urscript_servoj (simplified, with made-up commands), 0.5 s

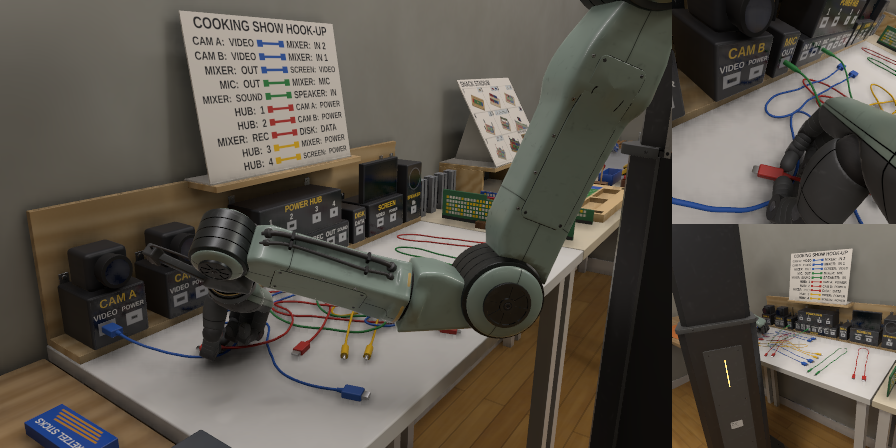R joints 18 14 94 -40 -103 105, 525 -288 3, 25 -15 -96, -62 -79 -3, 1, tips 22 41 129, 25 68 131, 8 53 90, -13 48 80. Torso joints 644. Base. Camera 624 500 426, -33 -90 -27, -94 35 -1
servoj([0.3104, 0.2445, 1.6369, -0.6900, -1.7953, 1.8413])
rq_move(254)
set_thumb([0.022, 0.041, 0.129])
set_index([0.025, 0.068, 0.131])
set_middle([0.008, 0.053, 0.090])
set_ring([-0.013, 0.048, 0.080])
set_torso([0.644])
set_base([0.000, 0.000, 0.0000])

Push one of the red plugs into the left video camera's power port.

servoj([0.3105, 0.2501, 1.6598, -0.6945, -1.8165, 1.8226])
rq_move(255)
set_thumb([0.026, 0.065, 0.116])
set_index([0.029, 0.046, 0.117])
set_middle([0.008, 0.052, 0.082])
set_ring([-0.013, 0.048, 0.073])
set_base([0.000, 0.000, -0.0001])
